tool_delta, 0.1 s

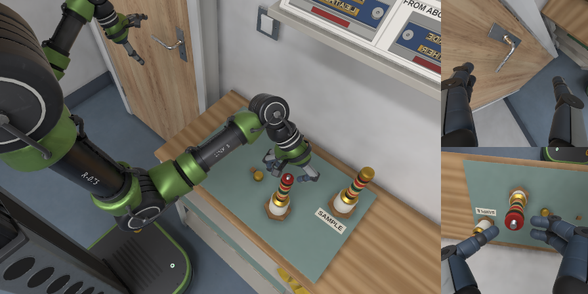R 172 741 397, 7 100 -5, -84 9 54, 46, tips 0 -32 130, 12 31 130, -12 31 131. L -282 658 883, 37 76 54, -3 59 -81, 126, tips 0 75 145, 12 -74 147, -12 -74 147. Base. Camera 1775, -2 83 56, 100 2 0

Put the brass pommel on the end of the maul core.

R481509505499498486501t500500500i500501500m500501500 L500500500 B500500500
